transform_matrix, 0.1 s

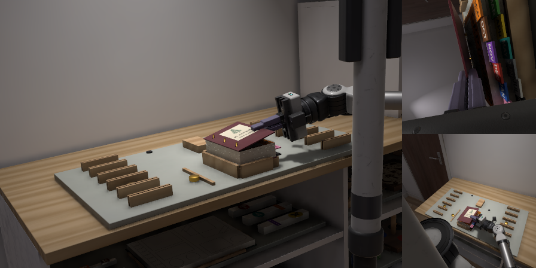R 550 215 100, -11 97 -20, 7 -20 -98, 2. Base. Camera -604 544 418, 95 -16 -26, -18 -98 -8
matrix: 0.991 0.074 -0.108 0.550 0.121 -0.197 0.973 0.215 0.051 -0.978 -0.204 0.100; gripper: 0.002
base: 0.000 0.000 0.000

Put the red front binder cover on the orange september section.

matrix: 0.991 0.073 -0.108 0.550 0.120 -0.197 0.973 0.214 0.050 -0.978 -0.204 0.100; gripper: 0.013
